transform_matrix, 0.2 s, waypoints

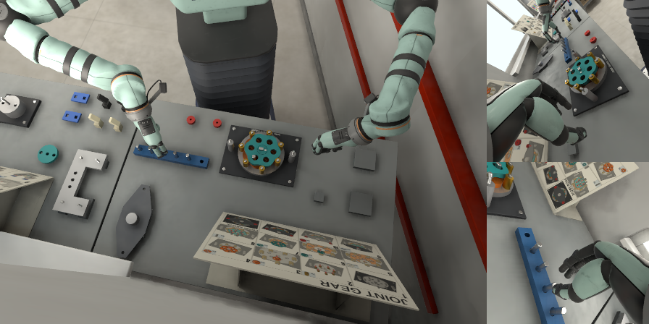R 442 -233 74, 1 0 -100, 98 20 1, 19, tips 12 24 105, 20 55 106, 6 55 105. L 539 204 120, 0 0 -100, 0 100 0, 22, tips 13 -15 104, 13 -63 105, 5 -37 63. Base. Camera 851 -31 924, -36 2 -93, 14 99 -3
right matrix: -0.197 0.980 0.008 0.442 0.980 0.197 0.004 -0.233 0.002 0.008 -1.000 0.074; gripper: 0.019; thumb: 0.012 0.024 0.105; index: 0.020 0.055 0.106; middle: 0.006 0.055 0.105
left matrix: -1.000 -0.001 0.004 0.539 -0.001 1.000 -0.003 0.204 -0.004 -0.003 -1.000 0.120; gripper: 0.022; thumb: 0.013 -0.015 0.104; index: 0.013 -0.063 0.105; middle: 0.005 -0.037 0.063
base: 0.000 0.000 0.000

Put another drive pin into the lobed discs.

right matrix: -0.174 0.985 0.003 0.442 0.985 0.174 0.000 -0.238 -0.001 0.003 -1.000 0.069; middle: 0.006 0.054 0.105
left matrix: -1.000 -0.001 0.003 0.539 -0.001 1.000 -0.003 0.204 -0.003 -0.003 -1.000 0.119; thumb: 0.013 -0.016 0.105
